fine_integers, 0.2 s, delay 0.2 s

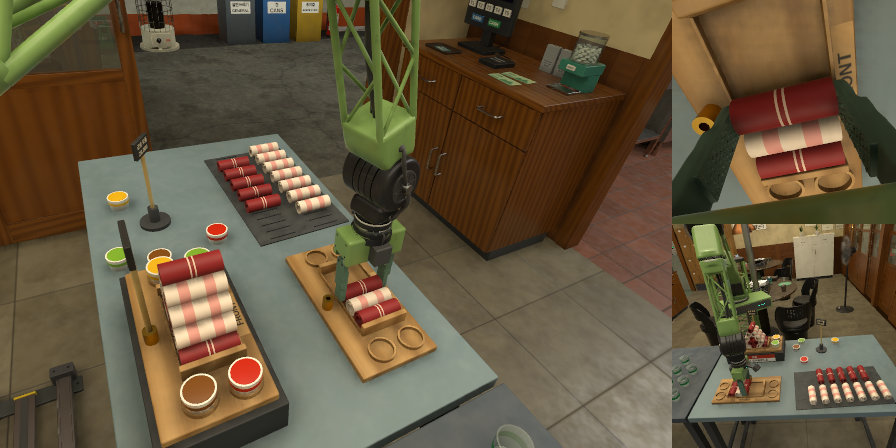R 777 -187 37, 0 0 -100, 87 -49 0, 77. Base. Camera 255 -402 595, 70 38 -60, 53 -84 9
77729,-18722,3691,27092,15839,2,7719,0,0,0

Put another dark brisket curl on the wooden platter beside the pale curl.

77746,-18727,3266,27090,15837,8,9233,8,3,2
